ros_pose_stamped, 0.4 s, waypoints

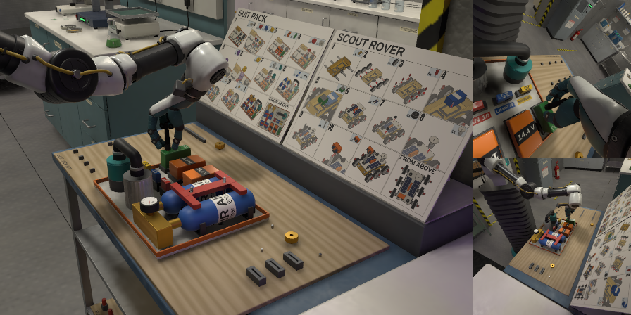R 514 -348 67, 0 0 -100, -9 100 0, 22, tips 15 28 125, 24 65 126, 6 65 126, -10 40 66, -22 39 59. Base. Camera -397 -997 535, 81 41 -42, 45 -89 0
pose: {position: {x: 0.5138, y: -0.3484, z: 0.0674}, orientation: {x: -0.046, y: 0.999, z: 0.000, w: 0.001}}
gripper: {position: 0.0216}
thumb: {thumb_x: 0.0150, thumb_y: 0.0281, thumb_z: 0.1248}
index: {index_x: 0.0242, index_y: 0.0649, index_z: 0.1256}
middle: {middle_x: 0.0060, middle_y: 0.0646, middle_z: 0.1257}
ring: {ring_x: -0.0100, ring_y: 0.0403, ring_z: 0.0660}
little: {little_x: -0.0217, little_y: 0.0389, little_z: 0.0593}
base: {forward: 0.0000, left: 0.0000, turn_left: 0.000}

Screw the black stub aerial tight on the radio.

pose: {position: {x: 0.5140, y: -0.3483, z: 0.0674}, orientation: {x: -0.040, y: 0.999, z: 0.001, w: 0.001}}
gripper: {position: 0.0099}
thumb: {thumb_x: 0.0150, thumb_y: 0.0345, thumb_z: 0.1248}
index: {index_x: 0.0242, index_y: 0.0589, index_z: 0.1256}
middle: {middle_x: 0.0060, middle_y: 0.0586, middle_z: 0.1257}
ring: {ring_x: -0.0101, ring_y: 0.0404, ring_z: 0.0661}
little: {little_x: -0.0210, little_y: 0.0396, little_z: 0.0594}
